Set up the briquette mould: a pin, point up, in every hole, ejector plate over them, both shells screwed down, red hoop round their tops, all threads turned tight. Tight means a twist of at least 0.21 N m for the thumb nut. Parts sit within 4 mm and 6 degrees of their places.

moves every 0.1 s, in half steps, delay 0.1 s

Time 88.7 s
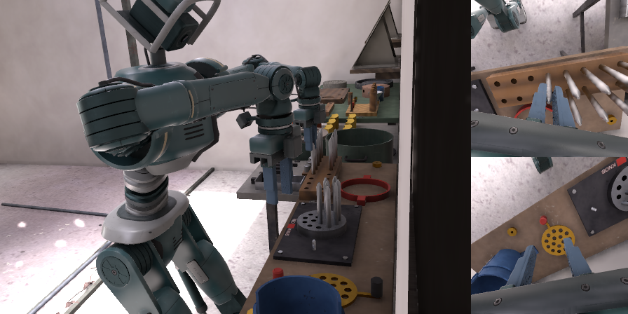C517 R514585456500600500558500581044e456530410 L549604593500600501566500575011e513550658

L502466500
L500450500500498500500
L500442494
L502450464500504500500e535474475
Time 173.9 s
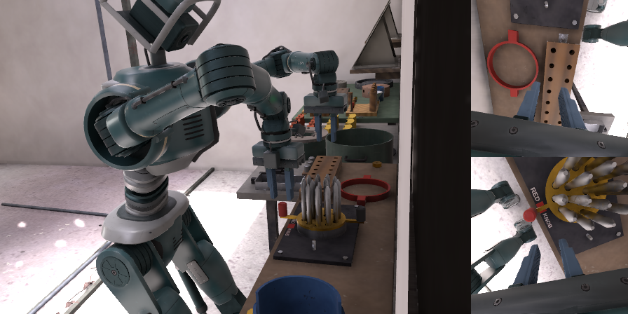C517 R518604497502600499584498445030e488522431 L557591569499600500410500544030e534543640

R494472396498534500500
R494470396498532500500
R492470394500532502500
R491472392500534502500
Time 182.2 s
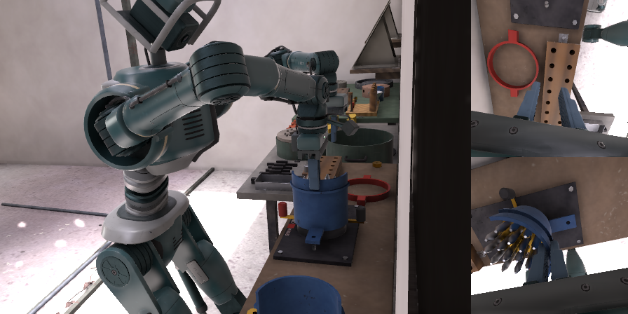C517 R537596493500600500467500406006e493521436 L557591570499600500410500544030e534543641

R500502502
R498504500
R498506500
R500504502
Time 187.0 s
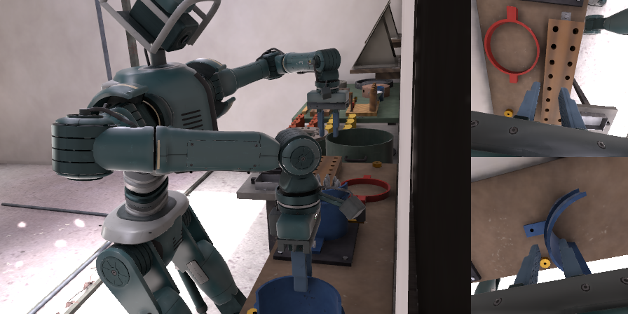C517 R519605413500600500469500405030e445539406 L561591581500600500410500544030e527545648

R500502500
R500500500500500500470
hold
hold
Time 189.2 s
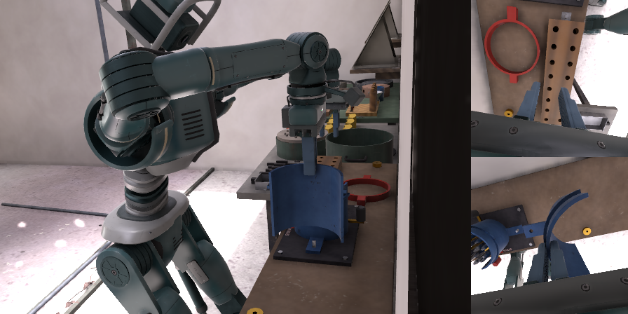C517 R529571454499600501469500405006e463520416 L561591581500600500410500544030e528545648

R522450593e550456550
R522456595e552460556
R524460597e553464560
R524466599e551468566
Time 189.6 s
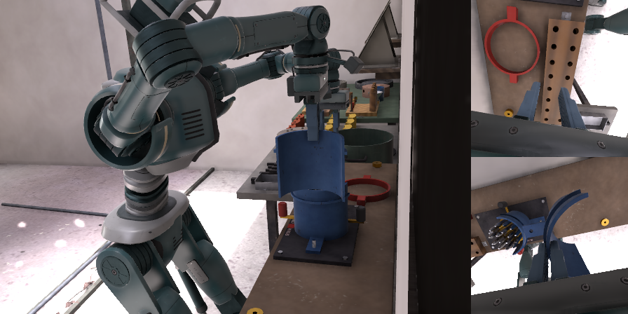C517 R534561474500600500468500405006e475511426 L561591581500600500410500544030e527545648

R524470599e549472570
R524478601e549478574
R522488601e549484576
R522506599e547492574
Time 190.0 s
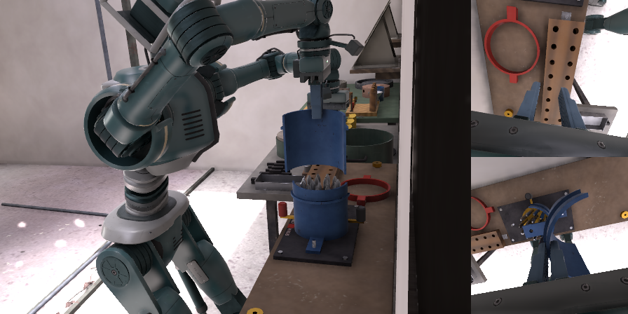C517 R540557497500600500468500405006e486506442 L561591581500600500410500544030e528545648

R522522595500500500500e545502574
R520546583e543514564
R517566569e540522554
R512580550e536528541
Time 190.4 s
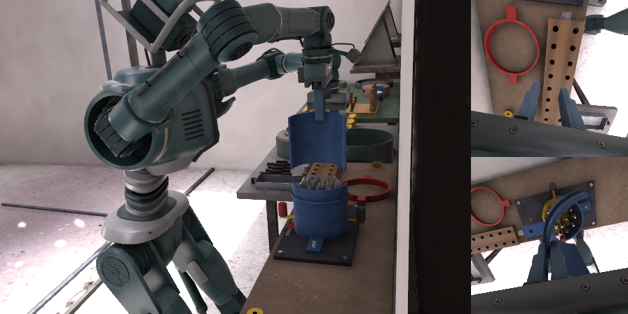C517 R546567519500600500468501405006e499508460 L561591581500600500410500544030e527545648

R507590534e531534527
R505594520e529538519
R502590510e525536513
R500564502
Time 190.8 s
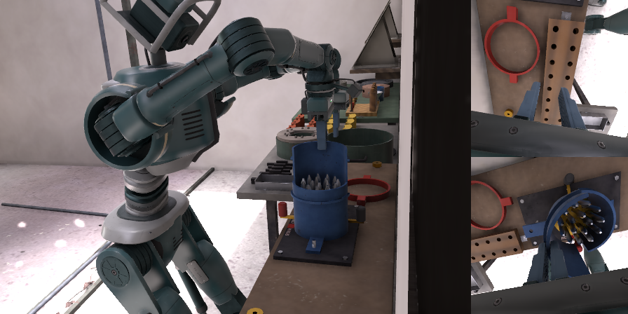C517 R547589525500600500468501405006e505516465 L561591581499600500410500544030e527545648

R498538500
R498514500
hold
R500492498
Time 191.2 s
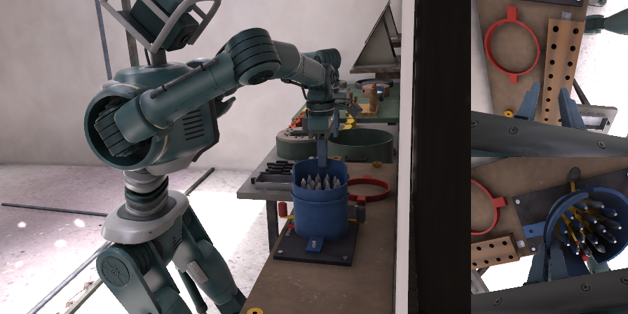C517 R547595525500600500468500405006e507519465 L561591581499600500410500544030e527545648

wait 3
R500496500
R500500498498498500500
R500504496496496500500
R498502494
R498496492
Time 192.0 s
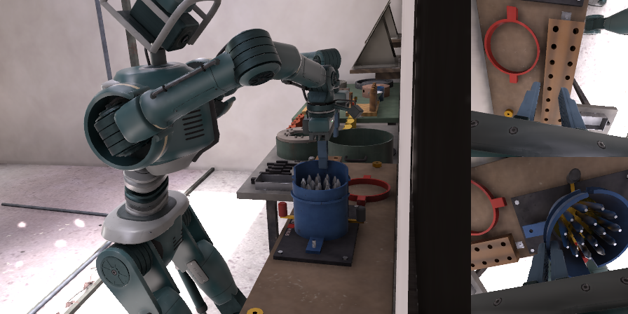C517 R547596524500600499470499405006e507519465 L561591581499600500410500544030e527545648

R498496494
R498502496
R498506500
R498504500
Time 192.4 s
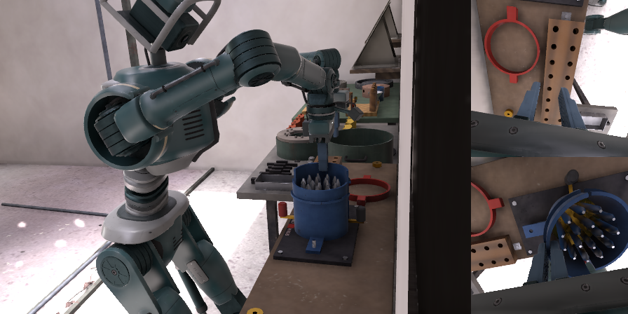C517 R547597523500600499470499405006e507520465 L561591581499600500410500544030e527545648

R498504500
R498504500
R498504500
R500504500
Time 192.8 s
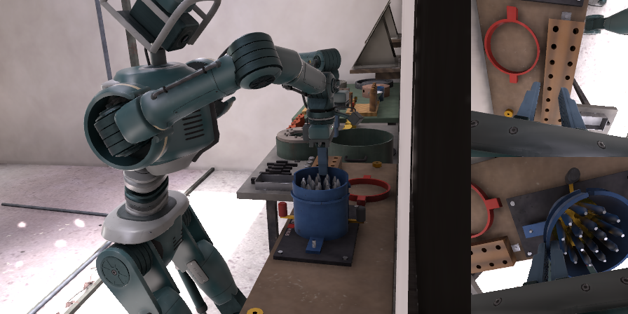C517 R547600523500600499470499405006e508521465 L561591581499600500410500544030e527545648

R500504500
R500504500
R498510500500500498510
R498506500500500498504
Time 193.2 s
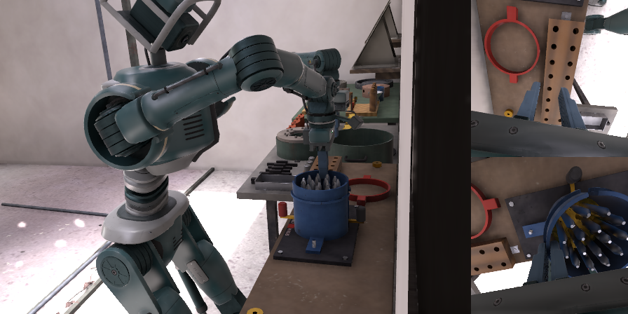C517 R547603523500600499470499405006e508522465 L561591581499600500410500544030e527545648

R498502500
hold
hold
hold
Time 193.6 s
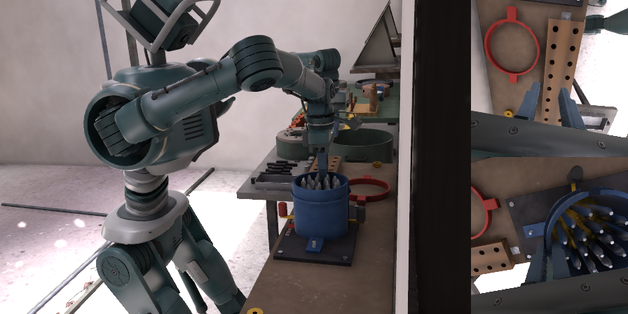C517 R547603523501600499470499405009e508522465 L561591581500600500410500544030e527545648

hold
hold
hold
R500484500
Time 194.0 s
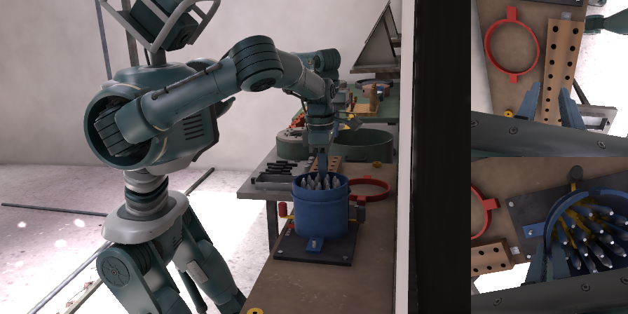C517 R547603523501600499470499405009e508522465 L561591581500600500410500544030e527545648

R498468496500498500534
R491456478500492496500
R480456457500486494500
R465472425498482492500
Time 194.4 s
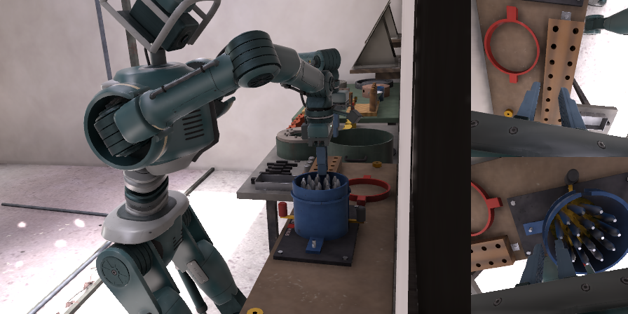C517 R546597522502600499473500404023e506519462 L561592581499600500410500544030e527545648

R456494410498480492500
R456504406498482492500
R454506406500482492500e434490413
R454506406500480492500
